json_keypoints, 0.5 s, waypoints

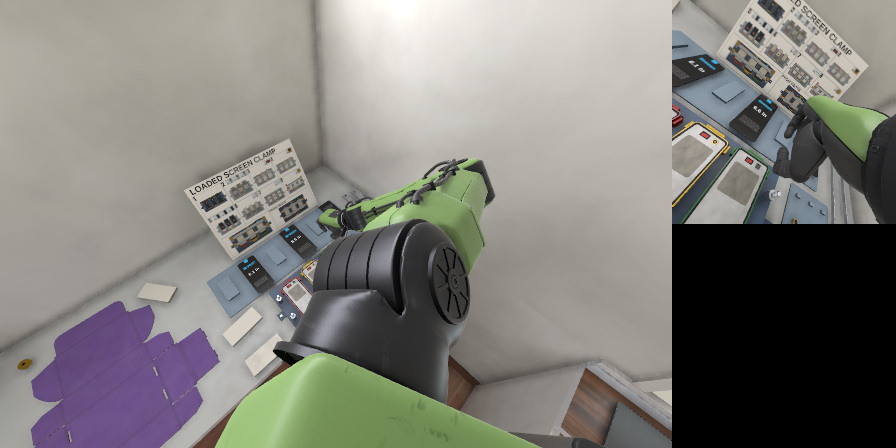R 290 -537 114, 5 -4 -100, 93 -35 6, 8, tips 17 30 106, 18 64 108, 6 44 74, -10 40 66. Base. Head -68 53. Camera 78 -70 845, 23 -56 -79, -93 -37 0
{"arm": {"points": [284.0, -531.5, 234.2, 277.0, -531.7, 113.6, 303.5, -541.7, 115.4], "thumb": [17.4, 30.4, 106.1], "index": [17.8, 64.0, 107.9], "middle": [6.4, 43.6, 74.3], "ring": [-9.8, 40.2, 65.8]}, "base": [0.0, 0.0, 0.000], "head": [-1.191, 0.918]}

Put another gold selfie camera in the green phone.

{"arm": {"points": [213.0, -613.3, 201.7, 205.9, -614.0, 81.1, 232.7, -623.9, 83.0], "thumb": [17.4, 30.2, 106.1], "index": [17.1, 64.0, 107.8], "middle": [6.5, 43.8, 73.8], "ring": [-9.8, 40.3, 65.0]}, "base": [0.2, 0.0, 0.001], "head": [-1.188, 0.918]}
